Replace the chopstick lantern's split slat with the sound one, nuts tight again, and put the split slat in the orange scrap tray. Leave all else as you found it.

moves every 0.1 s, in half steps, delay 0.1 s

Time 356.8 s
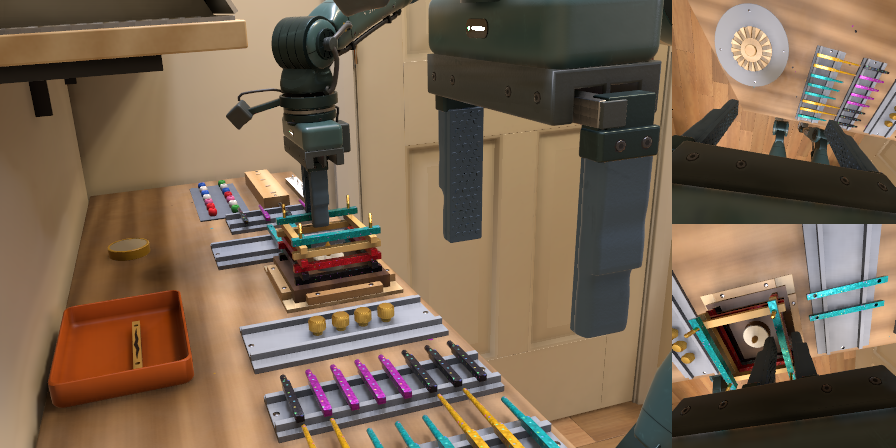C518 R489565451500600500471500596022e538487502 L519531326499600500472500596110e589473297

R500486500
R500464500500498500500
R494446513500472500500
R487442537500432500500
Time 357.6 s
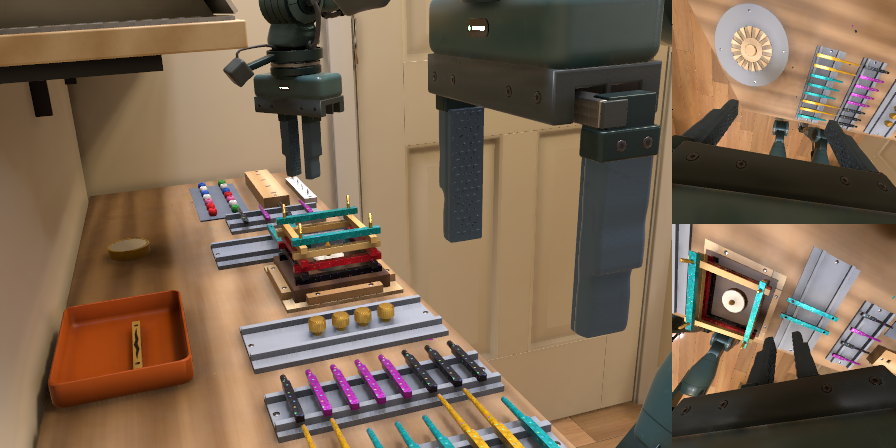C518 R484552465500600500416500554022e542484508 L519531326499600500472500596110e589473297

R483562550500392498500
R491578524500400500500
R497574505500422500500
R502558498500456500500
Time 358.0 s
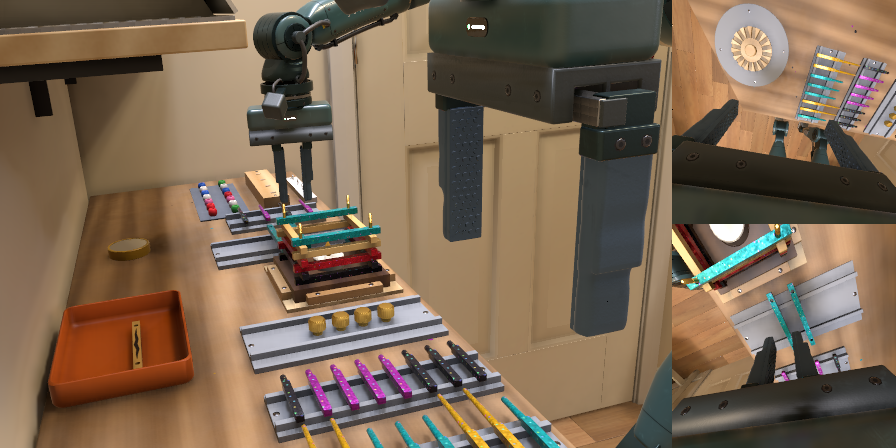C518 R481566474500600500402500483022e543490511 L519531326499600500472500596110e589473297

R502536498
R500516500
hold
hold
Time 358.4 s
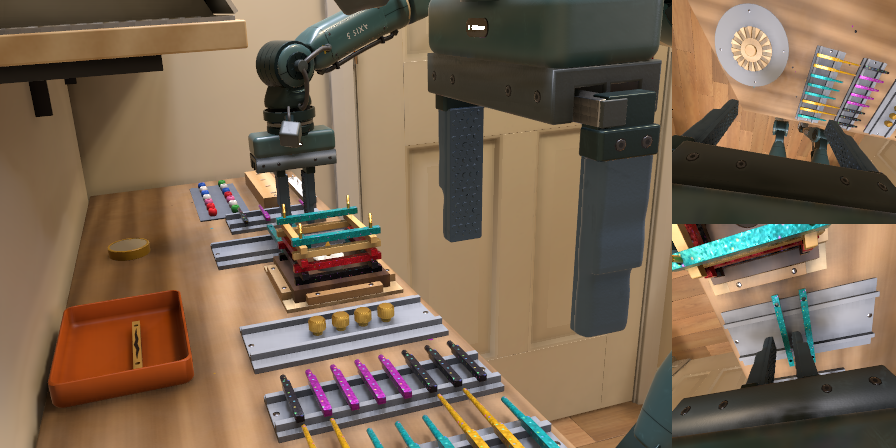C518 R482572473500600500404500471022e542493510 L519531326499600500472500596110e589473297

R500512498
R500526498
R500530498
R500526500e495504495
R500514500
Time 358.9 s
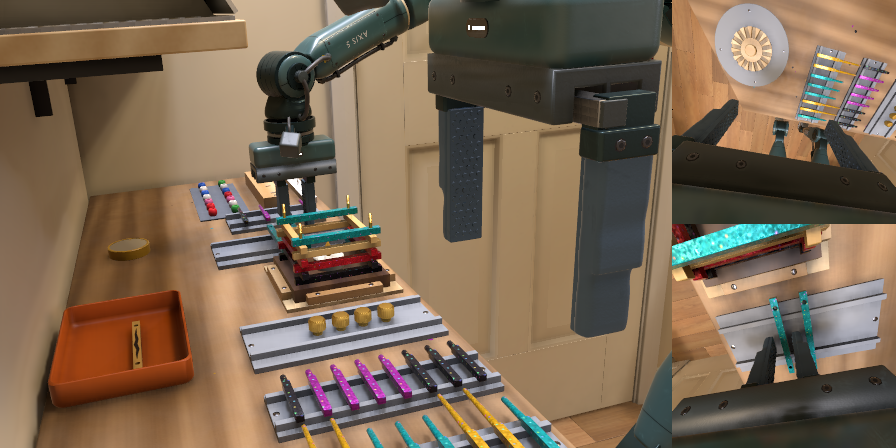C518 R481576473500600500404500471022e541495509 L519531326499600500472500596110e589473297

R500504500500500500478
hold
hold
hold
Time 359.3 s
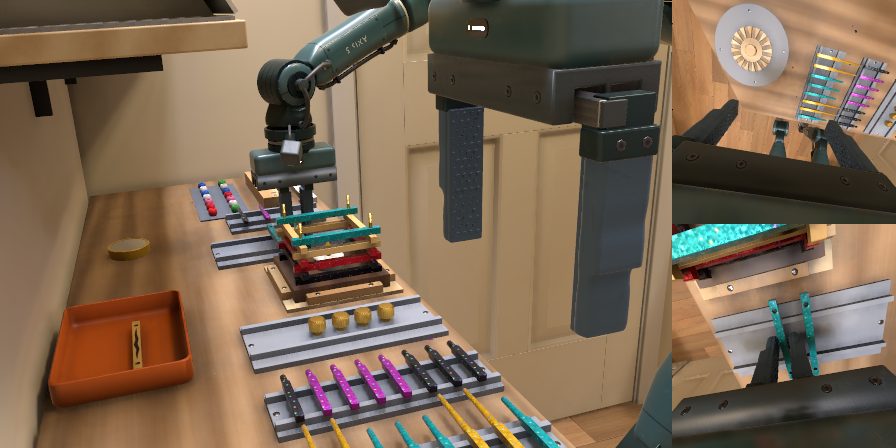C518 R481578473500600500404500471010e541495508 L519531326499600500472500596110e589473297

hold
hold
R500498500
R500480500
R500456500
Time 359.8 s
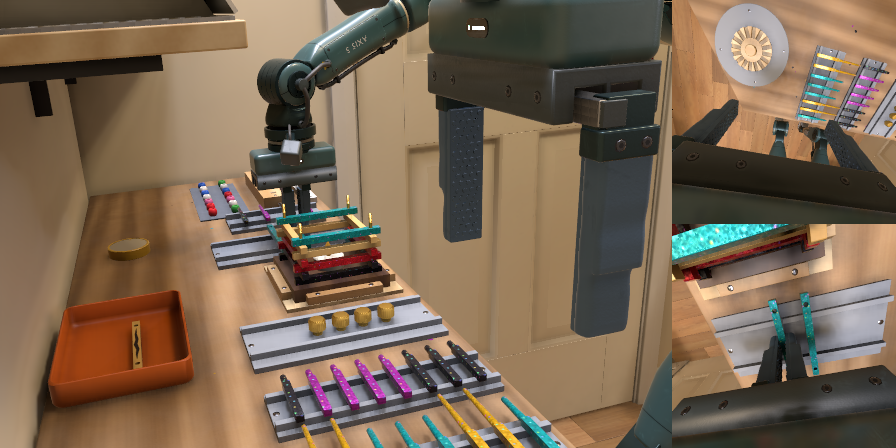C518 R481578473501600500404500471007e541495508 L519531326499600500472500596110e589473297

R500426500
R502408498
R509402486
R521412471502500500500
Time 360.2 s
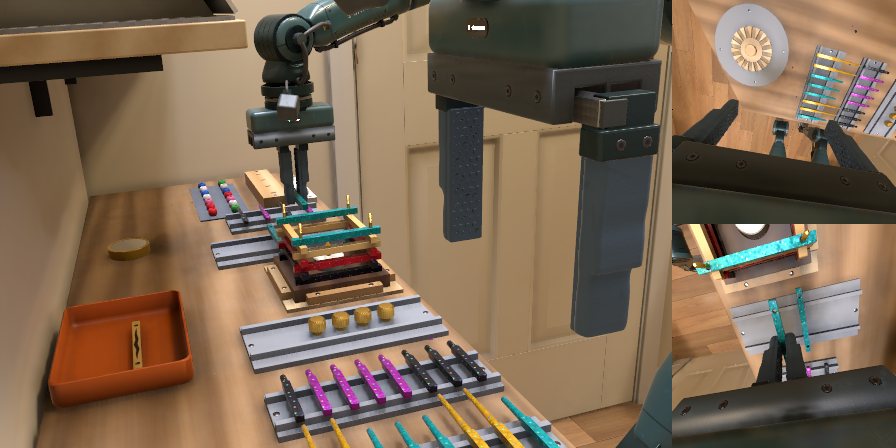C518 R482561472500600499404500471007e543490511 L519531326499600500472500596110e589473297

R540442445e504470499
R556478424e498476492
R564496412
R563502414
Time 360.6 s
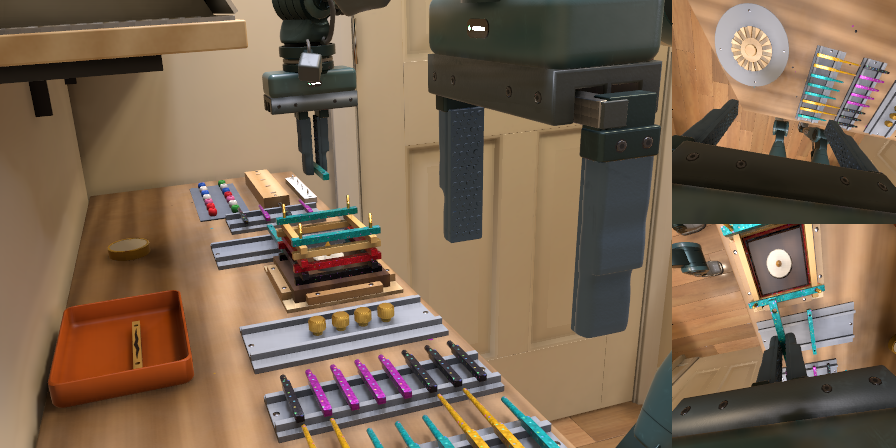C518 R491551460500600501404500471007e544484511 L519531326499600500472500596110e589473297

R556506424
R545516440
R527524462
R511528482
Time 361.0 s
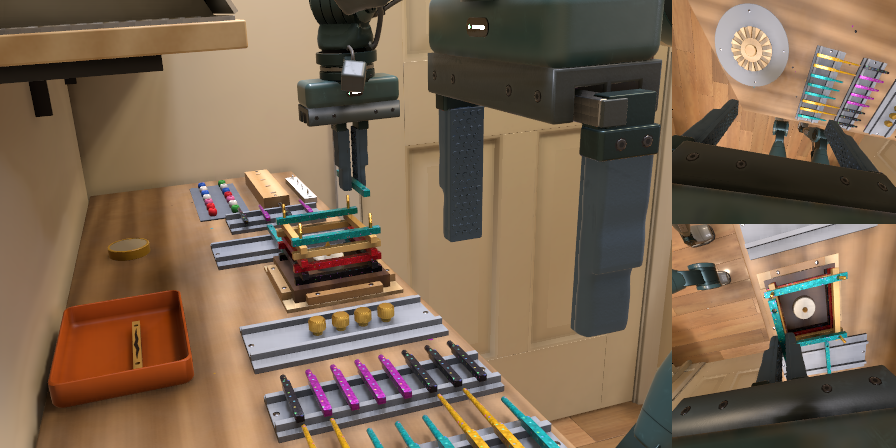C518 R502553445500600501404500471007e541483507 L519531326499600500472500596110e589473297

R503518493
R502508500
hold
hold
